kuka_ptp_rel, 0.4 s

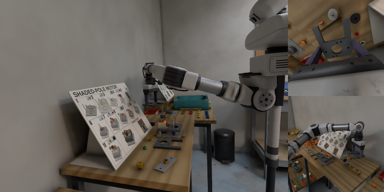R joints -23 108 84 84 73 97 -45, 764 -201 117, 1 -1 -100, 30 95 0, 94. Torso joints 549. Base. Camera 470 806 304, 32 -94 -13, -95 -31 -7

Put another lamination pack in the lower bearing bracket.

PTP_REL {A1 -9.05, A2 -1.84, A3 -7.52, A4 10.37, A5 -0.57, A6 4.06, A7 37.30}
GRIP(84.6)
SET_torso({t1 1.1})
